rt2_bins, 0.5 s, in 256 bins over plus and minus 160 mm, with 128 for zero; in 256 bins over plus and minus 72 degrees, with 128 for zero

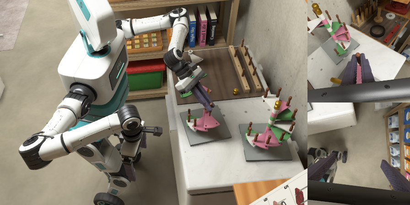R 338 -380 254, 0 0 -100, 0 -100 0, 128. L 554 -57 239, 66 -28 -69, -40 -91 -1, 11. Base. Camera 603 -910 1248, -21 62 -76, 96 26 -6

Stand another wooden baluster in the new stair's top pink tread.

0 128 128 128 128 128 128 0 120 124 86 129 128 128 241 128 128 128
